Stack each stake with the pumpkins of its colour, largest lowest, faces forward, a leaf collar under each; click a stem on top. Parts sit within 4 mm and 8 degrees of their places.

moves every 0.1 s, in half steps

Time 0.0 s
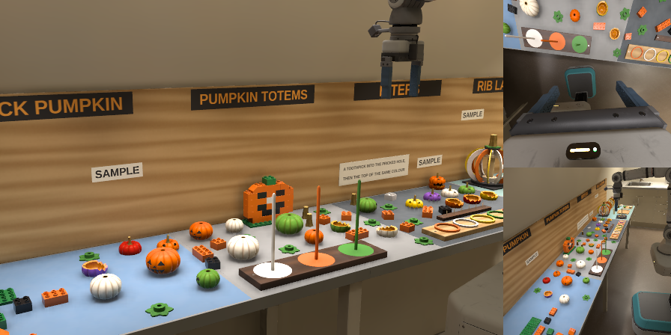C512 R594525573500600500573500568110e633459489

hold
R500504500
R500514500e500514500
R500528500e500530500
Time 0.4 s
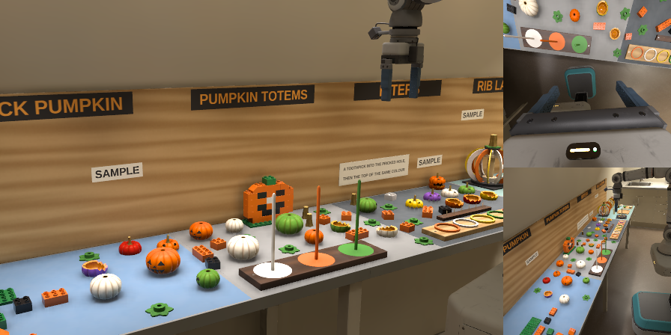C512 R594527573500600500573500568110e633460489

R500542500e500542500
R500550500e500544500
R500554500e500544500
R500548500e500544500
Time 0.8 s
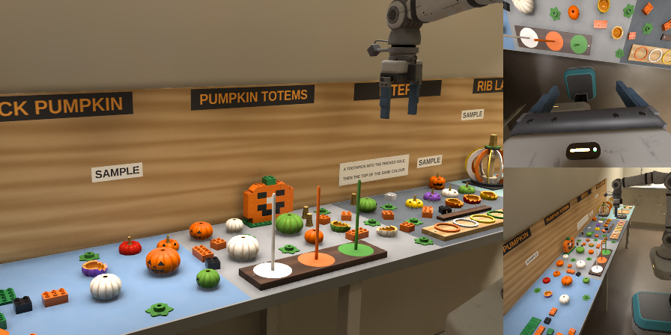C512 R594538573500600500573500568110e633469490

R500542500e500544500
R500540500e500544500
R500542500e500544500
R500544500e500544500
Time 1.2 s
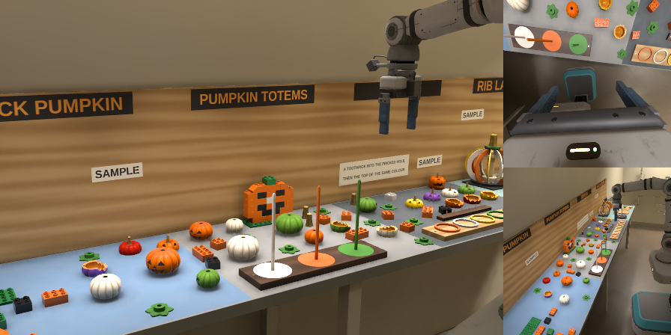C512 R594547573500600500573500568110e633478490

R500544500e500544500
R500542500e500544500
R500542500e500544500
R500536500e501544498
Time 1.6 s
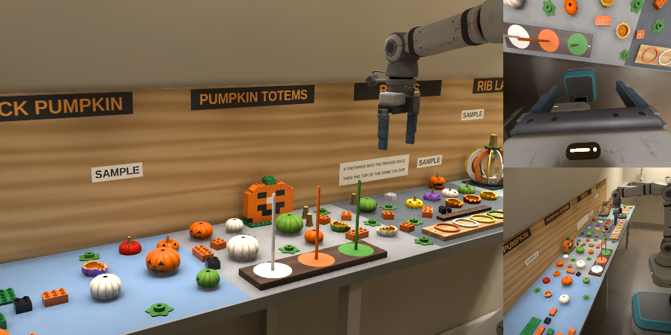C512 R594556573500600500573500568110e633487490

R500526500e501538498
Re501522498
hold
hold
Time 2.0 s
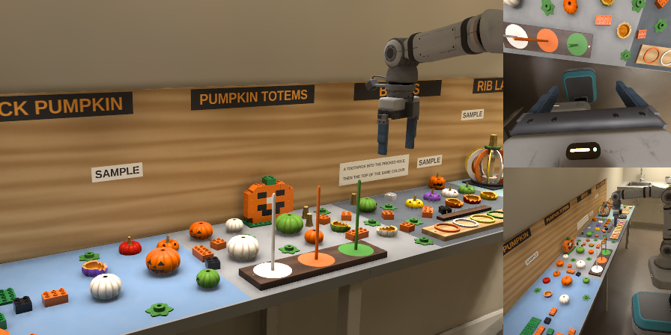C512 R594558573500600500573500568110e633493489

hold
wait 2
B501500504
B503500511
B506500521
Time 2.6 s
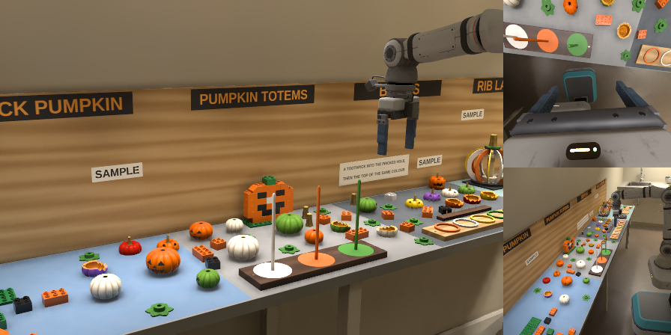C512 R593558574500600500573500568110e632493490

R498502499 B509500532
B512501542
R498500499 B514501553
B516501563
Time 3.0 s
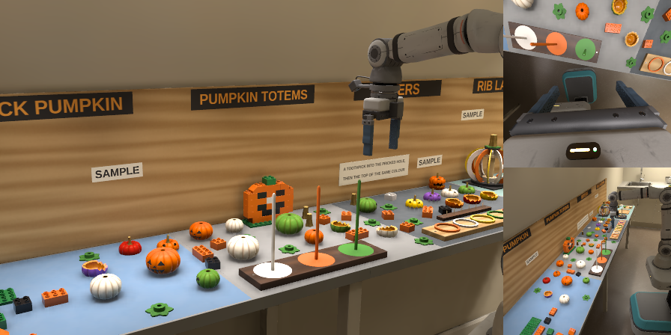C512 R584559573500600500569500573110e627493491

R498500499 B519502572
B521503580
B522504588
B524505594
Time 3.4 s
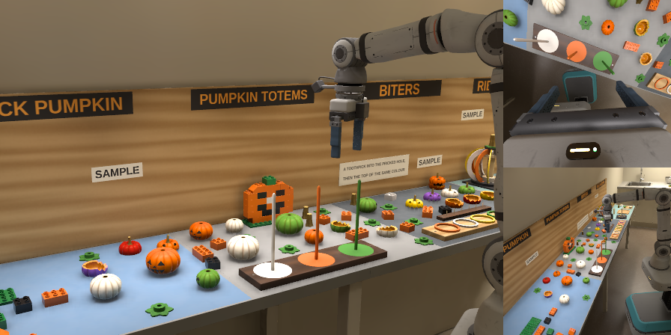C512 R562559567500600500557500582110e617493493

B526507598
B528508600
B527507600
R504498501 B528510596
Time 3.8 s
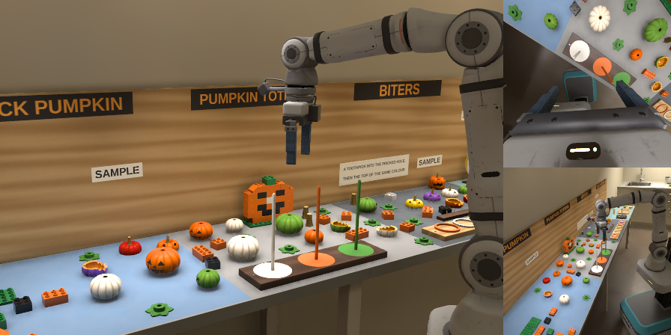C512 R529559548500600500532500595110e603493493

B530513593
B528511595
B531515593
B533518588
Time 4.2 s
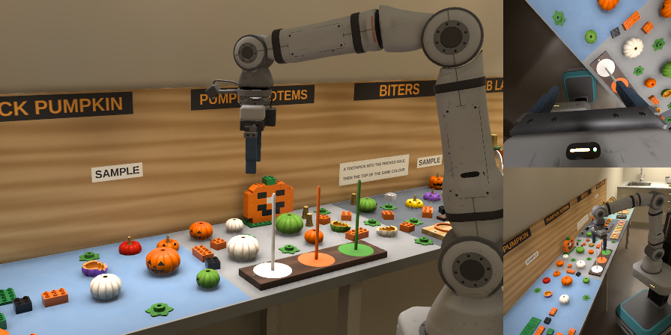C512 R502558521500600500506500600110e588493487

B530513585
B529516582
B529520575
B524517575
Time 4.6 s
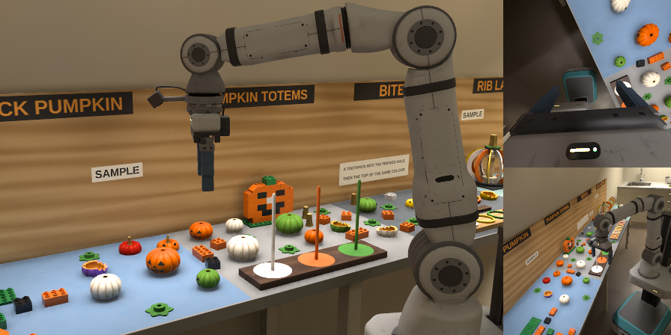C512 R483559495500600501485499599110e574493481

B524520572
B523523564
B518521562
B516524554
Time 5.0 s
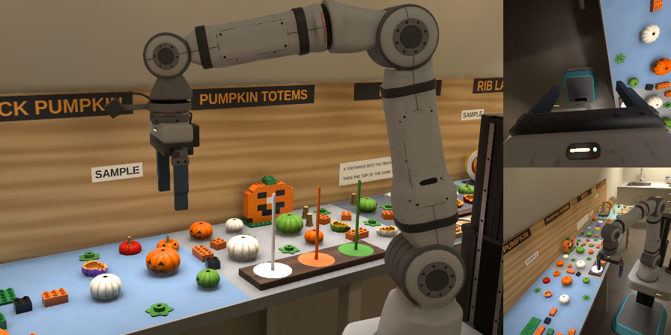C512 R471559465500600500462500592110e563493472

R500500497 B515526545
B511525541
B509527535
B506528526
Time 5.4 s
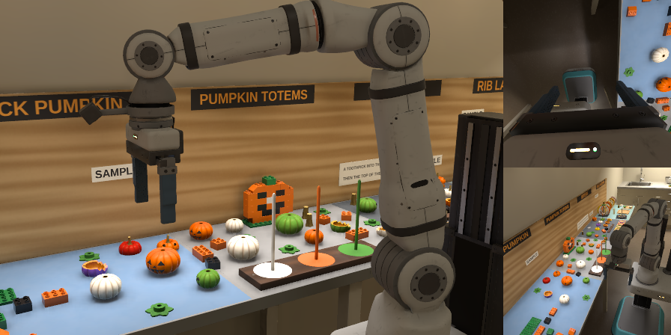C512 R467558446500600500450500587110e558493466

R500500500 B504528518
B502529510
B499529504
R502500501 B491529502
